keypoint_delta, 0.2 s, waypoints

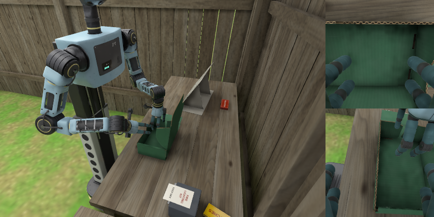R -139 652 777, 29 68 67, 95 -14 -27, 112, tips 19 -66 131, 19 67 131, -19 66 131, -19 -66 131. L -31 707 885, 0 100 0, 33 0 95, 72, tips 19 44 129, 19 -44 130, -19 -43 128, -19 45 130. Base. Camera 808, 0 56 83, 100 1 0

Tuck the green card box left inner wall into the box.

R521491510466531444464515524i500500500m500500500r500500500 L523485554489501469506497517t500484484i500516483m500515484r500484483 B500500500
